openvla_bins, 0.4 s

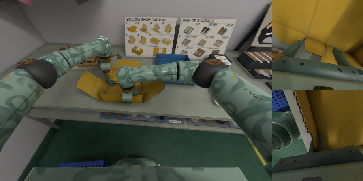R -40 64 554, 1 61 79, 3 -79 61, 3. L -191 -102 636, -9 62 78, 15 79 -60, 108. Base. Head 0 52. Camera 494, 0 -62 -79

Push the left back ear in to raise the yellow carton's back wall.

128 128 128 128 128 128 0 127 133 135 128 128 128 251 128 128 128 128 128
